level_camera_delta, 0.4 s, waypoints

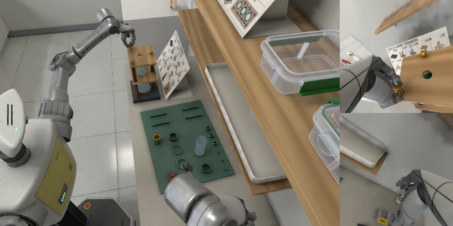R 146 671 174, 0 100 0, 100 0 1, 104, tips 9 -10 133, 25 112 135, 7 113 135, -11 113 131. L -241 850 1208, 0 100 -2, -73 -1 -68, 13, tips 16 -34 134, 26 -63 136, 6 -65 135, -11 -47 60. Base. Camera 1200, 0 78 62, 100 0 0

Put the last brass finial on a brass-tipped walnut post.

R500500500500500500500 L501513499502500498487t498487496i499506498m500506498r500501500 B500500500
